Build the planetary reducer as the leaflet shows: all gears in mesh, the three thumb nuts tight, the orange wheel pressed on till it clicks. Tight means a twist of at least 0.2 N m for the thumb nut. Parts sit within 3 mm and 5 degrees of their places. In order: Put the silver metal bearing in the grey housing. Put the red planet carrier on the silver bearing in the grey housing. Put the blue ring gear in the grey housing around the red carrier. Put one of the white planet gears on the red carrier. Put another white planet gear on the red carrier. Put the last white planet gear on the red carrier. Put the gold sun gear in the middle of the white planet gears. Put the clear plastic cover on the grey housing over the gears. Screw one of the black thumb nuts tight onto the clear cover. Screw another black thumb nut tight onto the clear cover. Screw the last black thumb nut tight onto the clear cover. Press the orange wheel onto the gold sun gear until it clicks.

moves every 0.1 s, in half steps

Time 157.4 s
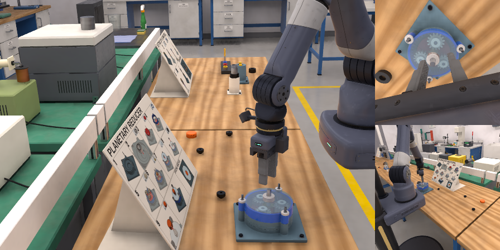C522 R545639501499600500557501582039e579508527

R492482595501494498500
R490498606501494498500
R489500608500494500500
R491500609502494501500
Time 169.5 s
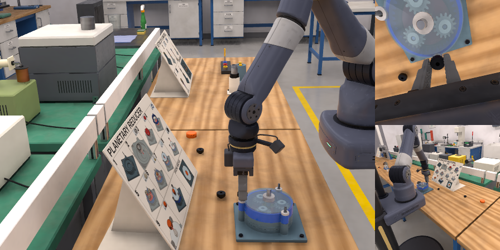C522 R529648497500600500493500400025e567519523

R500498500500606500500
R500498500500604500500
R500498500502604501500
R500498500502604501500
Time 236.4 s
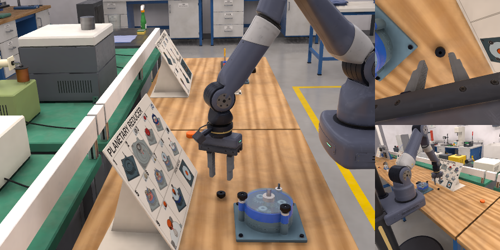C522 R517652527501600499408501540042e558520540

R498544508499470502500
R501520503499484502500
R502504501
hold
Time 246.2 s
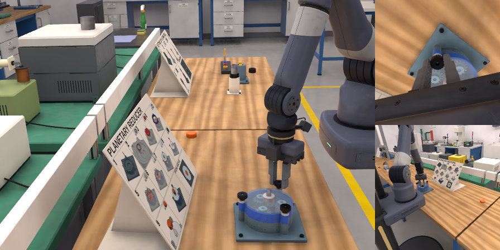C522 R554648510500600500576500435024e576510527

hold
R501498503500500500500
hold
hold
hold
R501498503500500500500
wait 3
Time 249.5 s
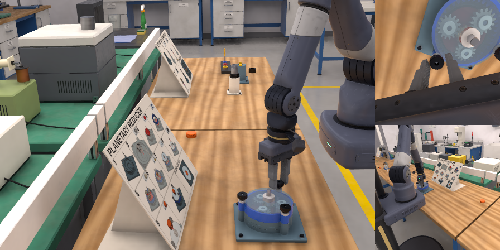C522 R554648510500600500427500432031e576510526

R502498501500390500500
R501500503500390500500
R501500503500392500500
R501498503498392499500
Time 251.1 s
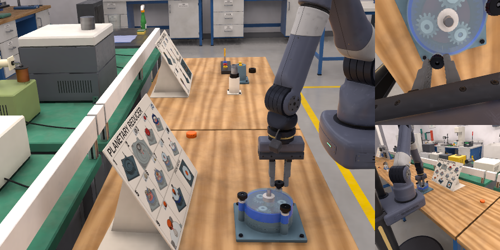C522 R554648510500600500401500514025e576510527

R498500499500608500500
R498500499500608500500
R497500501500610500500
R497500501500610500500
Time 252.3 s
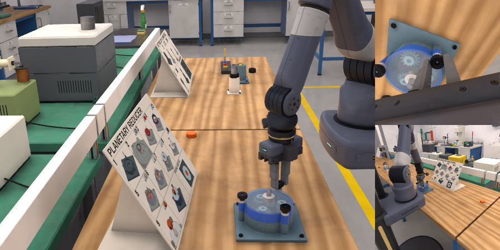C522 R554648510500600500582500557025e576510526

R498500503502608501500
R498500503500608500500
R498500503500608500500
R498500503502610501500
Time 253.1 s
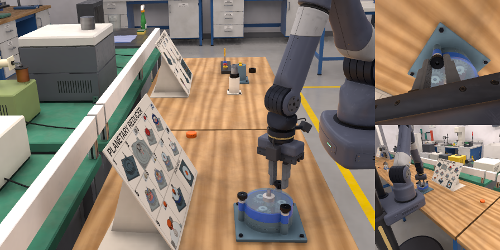C522 R554648510500600499575500434025e576510527

hold
R501498503
hold
hold
R501500503500500500500
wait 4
R501498503500454500514
R500500504500406500507
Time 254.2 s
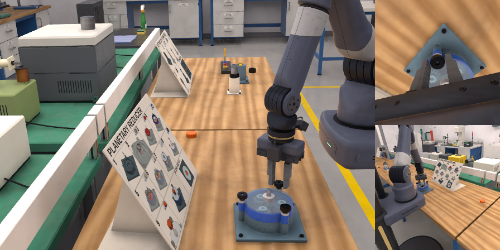C522 R554648510500600500589500454034e576510526

R501500503500390500500
R501498503500392500500
R502498501500392500500
R502498501500390500500
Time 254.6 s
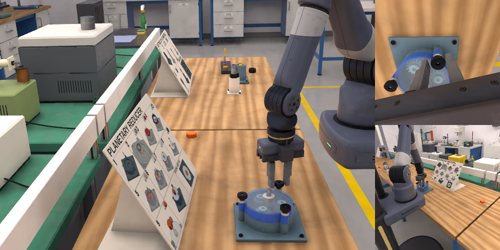C522 R554648510500600500594500535032e576510526

R499500502500392500500
R499500502498392499500
R502498501498392499500
R502498501500392500500
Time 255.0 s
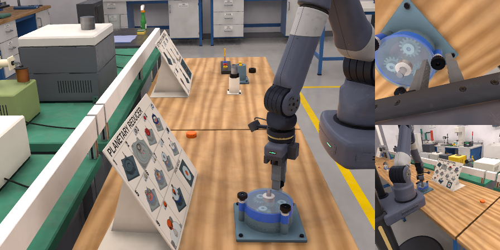C522 R554648510500600500538500592032e576510526

R501498503500390500500
R501500503498390499500
R501500503498392499500
R501500503500390500500
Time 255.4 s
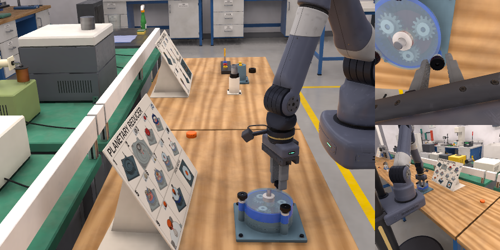C522 R554648510501600500467500594032e576510526

R502498501499390502500
R502498501500390500500
R501498503500392500500
R501500503500392500500
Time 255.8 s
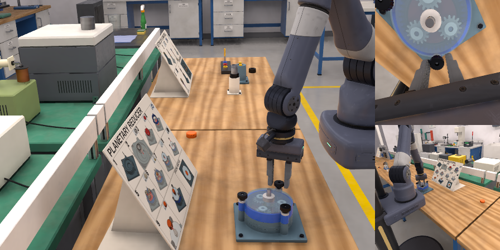C522 R554648510500600500404500529032e576510526

R502500501500392500500
R502498501498392499500
R501498503498390499500
R501500503500390500500
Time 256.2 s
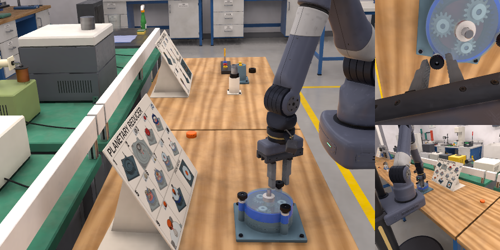C522 R554648510500600500414500448032e576510527

R501500503500390500500
R500498500499392502500
R500498500499392502500
R502498501500392500500
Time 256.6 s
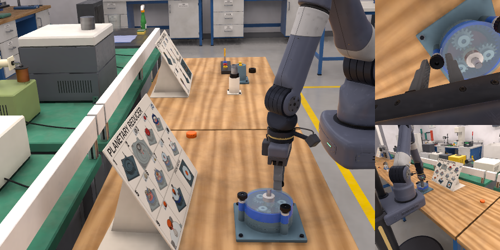C522 R554648510500600500480500402032e576510526

R501500503500392500500
R501500503498408499483
R501498503500482500500
R501498503500564500500
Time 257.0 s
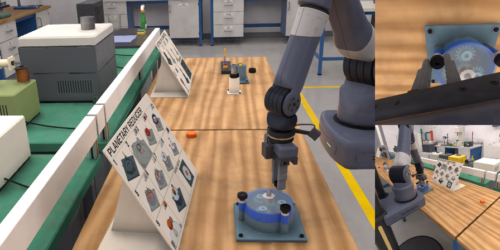C522 R554648510500600500515500401025e576510526

R501498503500604500500
R501498503500610500500
R502498501500608500500
R502498501500610500500
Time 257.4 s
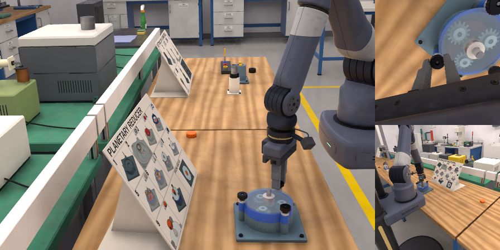C522 R554648510500600500438500422025e576510526

R500498500500610500500
R500498500500610500500
R500498500500608500500
R500498500500608500500
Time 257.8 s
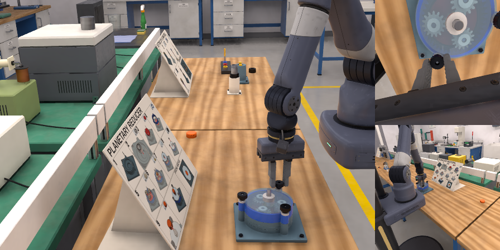C522 R554648510500600500400500494025e576510527

R500498500500608500500
R498498499500608500500
R498498499500608500500
R497498501500610500500
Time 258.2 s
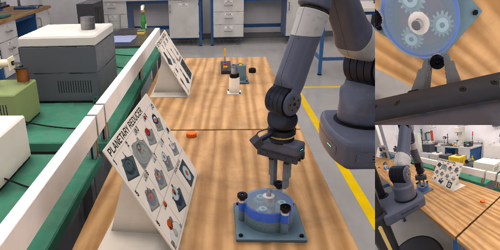C522 R554648510500600500428500569025e576510526

R497498501500608500500
R497498501500610500500
R497498501502610501500
R497498501502610501500
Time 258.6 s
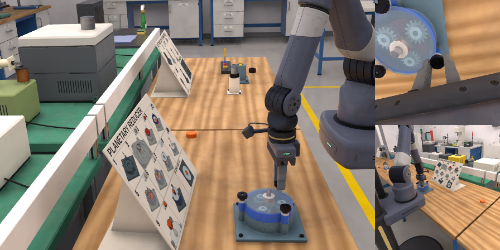C522 R554648510500600500503500600025e576510526

R496498502502608501500
R496498502502610501500
R496498502502608501500
R496498502502608501500
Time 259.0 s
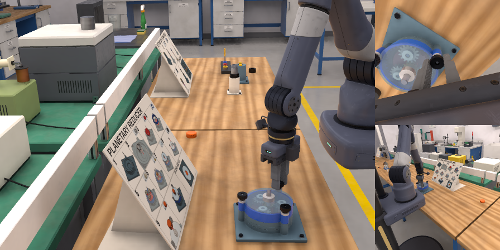C522 R554649510500600500576500565025e576510526

R498498503502608501500
R498498503502608501500
R498498503502608501500
R498498503502610501500
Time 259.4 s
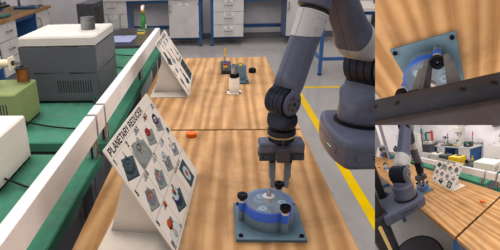C522 R554649509500600500599500488025e576510526

R500498504500610500500
R500498504500602500500
R500498504502562501500
R500498504500522500500
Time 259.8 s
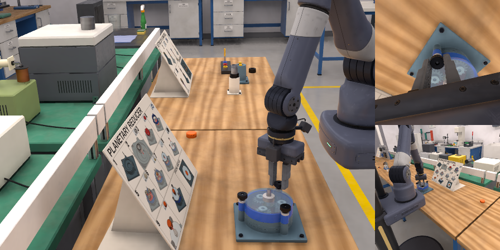C522 R554649510500600500576500435025e576510526

hold
hold
R501498503500500500500
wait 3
R501498503500500500500
hold
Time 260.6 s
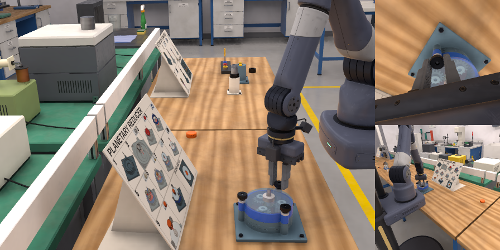C522 R554649510500600500574500433025e576510526

hold
hold
R501498503500490500514
R501498503500450500507
R501498503500412500500
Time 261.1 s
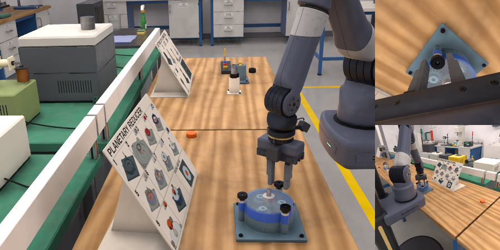C522 R554648510500600500584500446032e576510526

R501500503500394500500
R501500503500390500500
R501498503500390500500
R502498501500392500500
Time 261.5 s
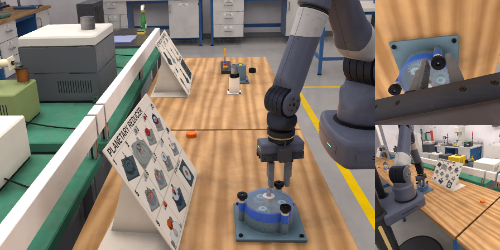C522 R554648510500600500597500525032e576510526

R502500501500392500500
R501500503498392499500
R501498503498392499500
R501498503500392500500
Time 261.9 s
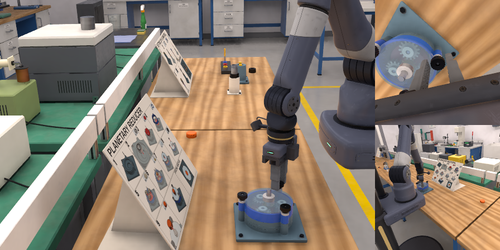C522 R554649510500600500547500588032e576510526

R502498501500390500500
R500500500500390500500
R500500500500390500500
R501498503498390499500
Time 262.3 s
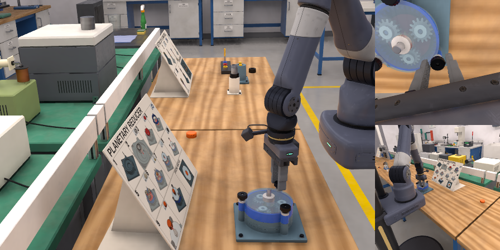C522 R554649510500600500467500594032e576510526

R501498503498390499500
R501498503500392500500
R502500501500392500500
R502500501500392500500
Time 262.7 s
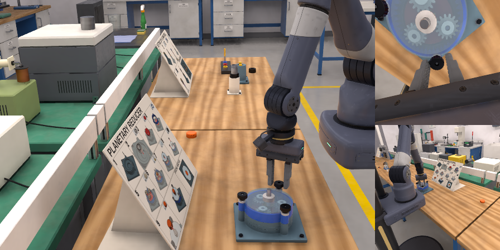C522 R554648510500600500412500547032e576510526

R501498503500392500500
R501498503500390500500
R501500503498392499500
R502500501498392499500
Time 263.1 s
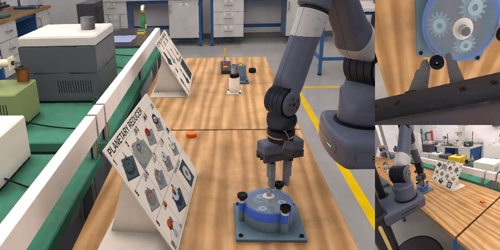C522 R554649510501600500410501457032e576510526

R502498501499392502500
R501498503499392502500
R501498503500392500500
R499500502500390500500
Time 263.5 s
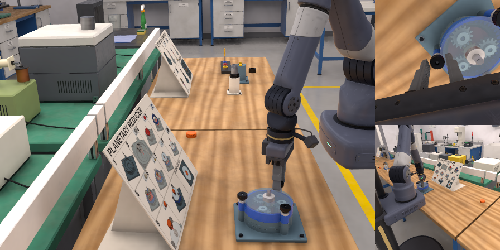C522 R554648510500600500470500405032e576510526

R502500501498390499500
R502498501498406499482
R501498503500484500500
R501500503500566500500
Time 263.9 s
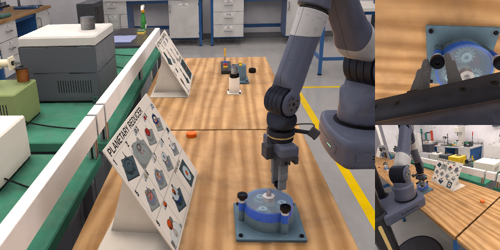C522 R554648510500600500523500403026e576510526

R501500503500602500500
R501500503502608501500
R502500501500610500500
R502500501500610500500
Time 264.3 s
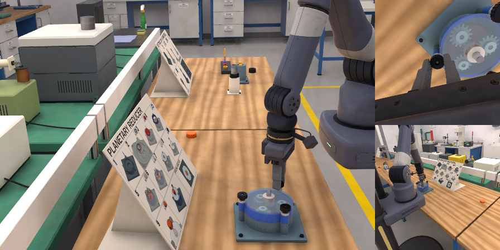C522 R554648510500600500446500416025e576510526

R500500500500610500500
R500500500500610500500
R500500500500608500500
R500500500500608500500
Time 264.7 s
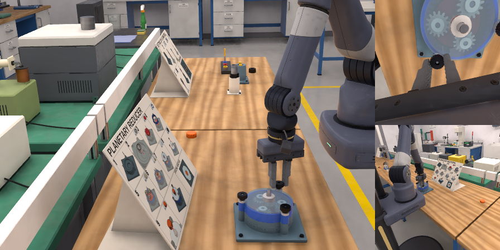C522 R554649510500600500401500483025e576510526

R500500500500610500500
R498500499500610500500
R498500499500610500500
R497500501500610500500
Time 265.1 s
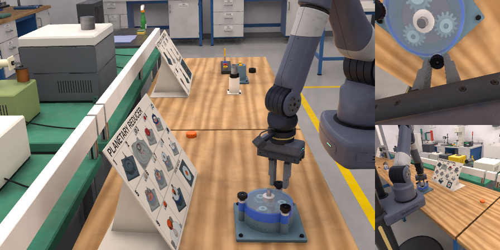C522 R554649510500600500421500561025e576510526

R497500501500608500500
R497500501500608500500
R497500501500610500500
R497500501502608501500
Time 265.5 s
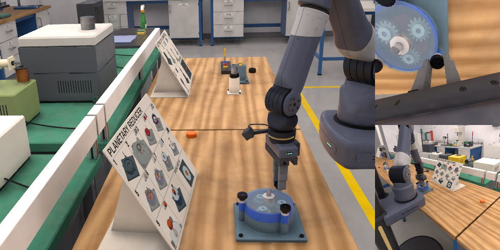C522 R554649510500600500492500600025e576510526

R496500502502608501500
R496500502502608501500
R496500502502610501500
R496500502502610501500
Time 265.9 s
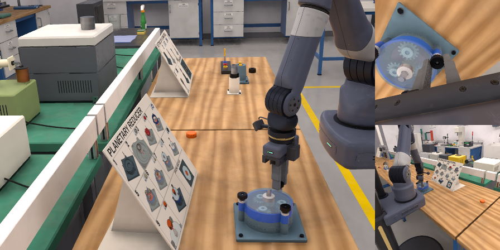C522 R554649510500600500569500573025e576510526

R498500503500608500500
R498500503500608500500
R498500503502610501500
R498500503503608499500
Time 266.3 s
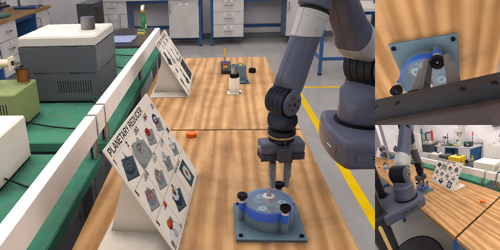C522 R554649509500600500600500499025e576510526

R498500503500610500500
R500500504500602500500
R500500504500564500500
hold
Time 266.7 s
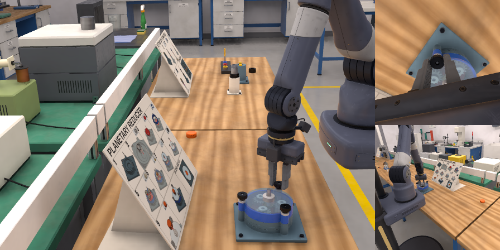C522 R554649510500600500577500436025e576510526

hold
hold
R501498503500500500500
hold
hold
hold
R501498503500500500500
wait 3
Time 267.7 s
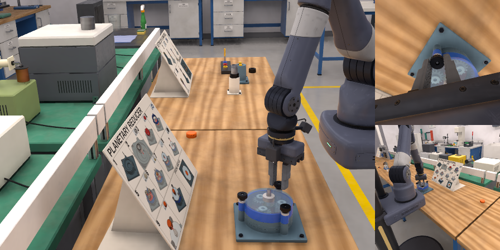C522 R554649510500600500575500434025e576510526

R501500503500452500514
R501500503500406500507
R500498504500390500500
R501498503500392500500
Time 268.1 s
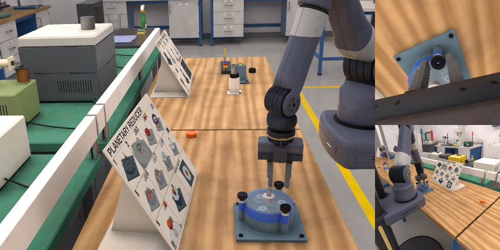C522 R554649510500600500600500494032e576510526

R502500501500390500500
R502500501500390500500
R499498502500392500500
R501498503498390499500
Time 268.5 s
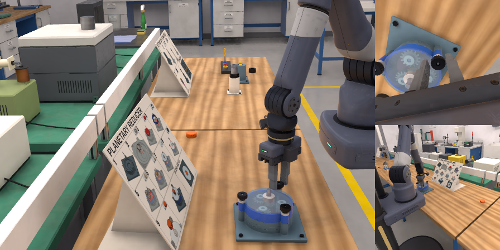C522 R554649510500600500578500562032e576510526

R502498501498392499500
R502500501500392500500
R501500503500390500500
R501498503500390500500
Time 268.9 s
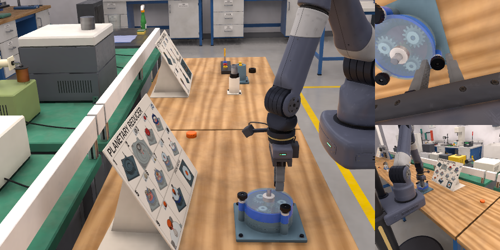C522 R554649510500600500497500600032e576511526

R501498503500392500500
R502500501500390500500
R502500501498392499500
R499498502498392499500
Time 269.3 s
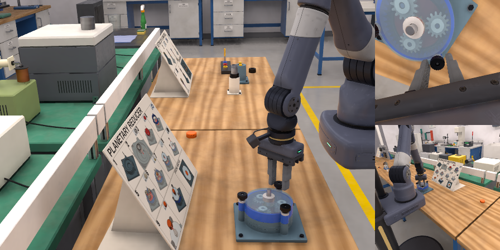C522 R554649510500600500424500565032e576511526

R499498502500390500500
R501498503500390500500
R503500502500392500500
R502500501500392500500
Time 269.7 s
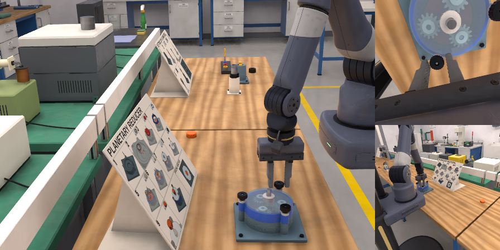C522 R554649510500600500401500487032e576510526

R502498501500392500500
R501498503498390499500
R501500503498390499500
R501500503499392502500
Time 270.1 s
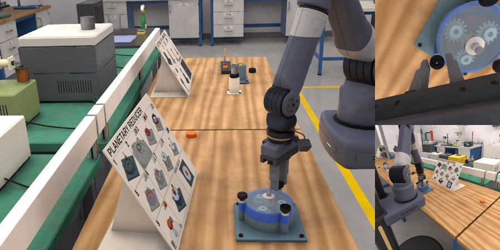C522 R554649510500600500443500418032e576511526

R501498503499390502500
R502498501500392500500
R500498500500392500500
R499500502500406500482
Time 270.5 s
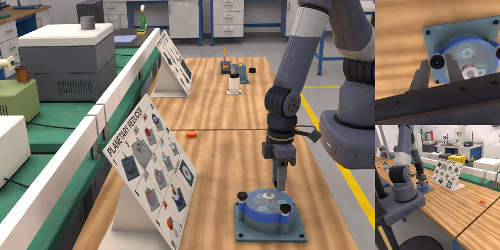C522 R554649510500600500511500401032e576510526

R501500503500482500500
R501498503500564500500
R501498503500600500500
R502498501500606500500
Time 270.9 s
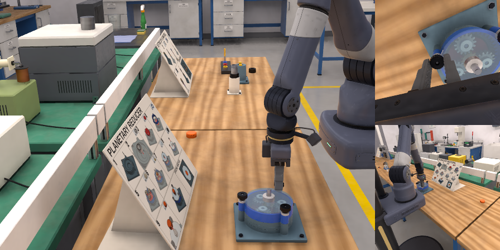C522 R554649510500600500476500403025e576511526

R502498501500606500500
R502498501500604500500
R502498501500606500500
R500498500500606500500
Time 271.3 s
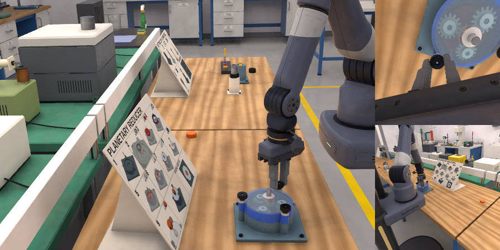C522 R554649510500600500413500450025e576511526

R500498500500606500500
R500498500502604501500
R498498499502606501500
R498498499500606500500
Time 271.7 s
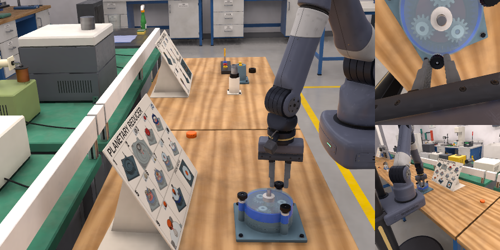C522 R554649510500600501402500518025e576511526

R498498499499606502500
R498498499499606502500
R497498501499606502500
R497498501500606500500
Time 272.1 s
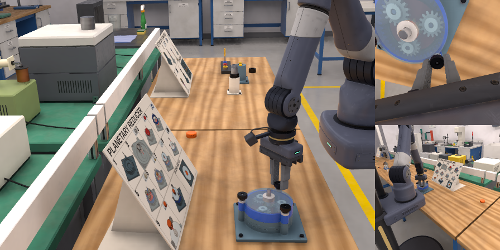C522 R554649510501600500453500588025e576511526

R496498500502606501500
R496498500502606501500
R496498502501606503500
R496498502501606503500
